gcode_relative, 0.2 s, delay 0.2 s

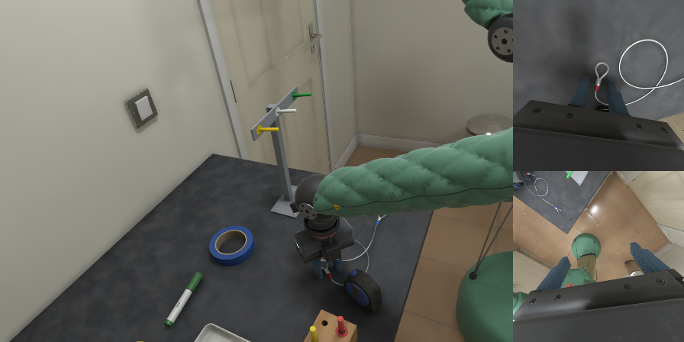R 534 -356 523, 0 0 -100, 0 -100 0, 110. L 846 -27 13, 0 0 -100, -100 9 0, 32. Camera 1066 433 661, -20 -80 -57, -91 37 -19

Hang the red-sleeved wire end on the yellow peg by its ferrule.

T1 G91 G1 X0.1 Y0.1 Z0.0
T2 G91 G1 X0.6 Y-0.1 Z0.1 A0.0 B0.0 C0.0 S0.2
